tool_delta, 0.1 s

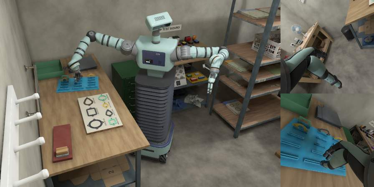R -530 1034 1792, -16 98 -13, 23 16 96, 12, tips 13 27 105, 18 52 105, 4 52 105. L 496 902 1455, 0 100 0, 28 0 96, 81, tips 13 10 103, 18 -89 104, 3 -89 105. Base. Camera 1126, 1 54 84, 100 -1 0

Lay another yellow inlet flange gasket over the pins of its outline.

R547520502491497485499t500500500i500500500m500500500 L500500500 B500500500
